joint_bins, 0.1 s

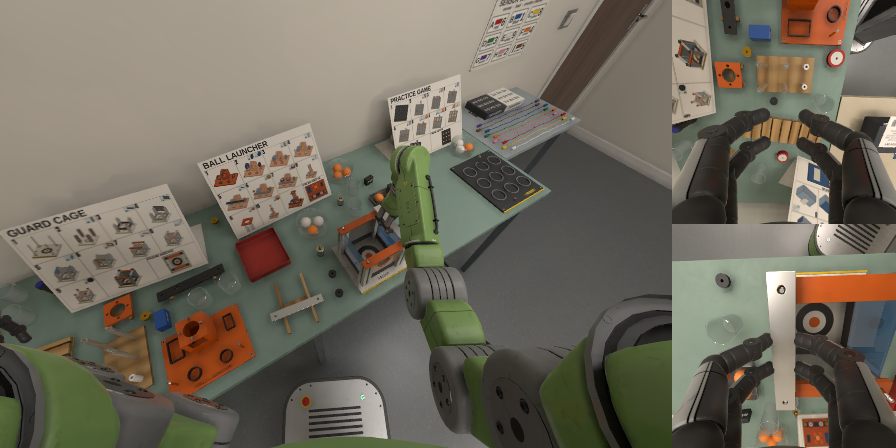R joints 2 13 41 54 126 139 8, 576 -215 164, -1 -1 -100, -44 90 0, 20, tips 19 -18 146, 18 17 146, -18 18 145, -18 -18 146. L joints 70 -5 86 36 71 -161 28, 232 617 284, 0 -1 -100, -89 -46 0, 30, tips 18 23 146, 18 -23 147, -18 -23 147, -18 23 146. Torso joints 821. Base. Camera 106 -3 838, 58 -4 -81, -6 -100 0

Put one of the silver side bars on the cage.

128 129 127 128 129 127 129 10 128 128 128 128 128 128 128 128 128 128 128 128 128 128 128 128 128 128 128 62 128 128 128 128 128 128 128 128 128 128 128 128 128 128 128 128
